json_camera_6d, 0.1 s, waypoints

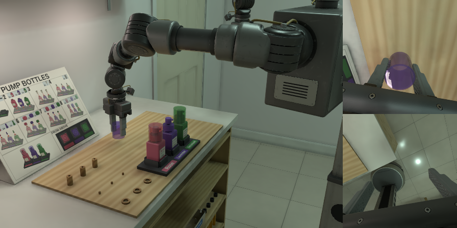R 307 -292 1597, 0 93 36, 64 -27 72, 110. L -199 62 1333, -1 93 36, 72 25 -65, 45. Base. Camera 595, 0 -93 -36
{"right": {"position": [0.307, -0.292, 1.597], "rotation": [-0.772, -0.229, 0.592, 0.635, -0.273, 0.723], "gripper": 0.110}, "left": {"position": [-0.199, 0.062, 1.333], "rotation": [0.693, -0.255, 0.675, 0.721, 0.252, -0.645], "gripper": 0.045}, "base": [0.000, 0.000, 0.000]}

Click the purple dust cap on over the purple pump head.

{"right": {"position": [0.308, -0.291, 1.596], "rotation": [-0.772, -0.230, 0.592, 0.635, -0.273, 0.723], "gripper": 0.110}, "left": {"position": [-0.171, 0.032, 1.301], "rotation": [0.697, -0.256, 0.670, 0.717, 0.253, -0.650], "gripper": 0.034}, "base": [0.000, 0.000, 0.000]}
